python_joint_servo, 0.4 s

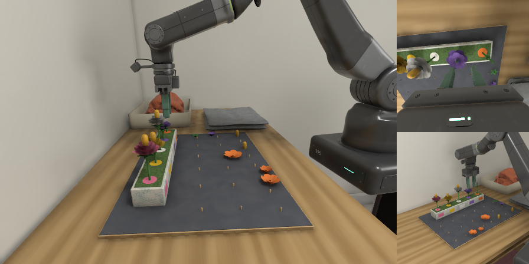R joints 9 51 57 0 72 -2, 672 -165 148, 0 0 -100, -13 -99 0, 39. Torso joints 441. Camera 673 522 309, -14 -94 -33, -99 16 -3
arm.servo_j([0.160, 0.887, 0.999, -0.004, 1.254, -0.027])
arm.gripper.move(0.039)
torso.move(0.441)

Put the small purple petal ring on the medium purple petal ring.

arm.servo_j([0.273, 0.790, 1.241, -0.004, 1.113, -0.140])
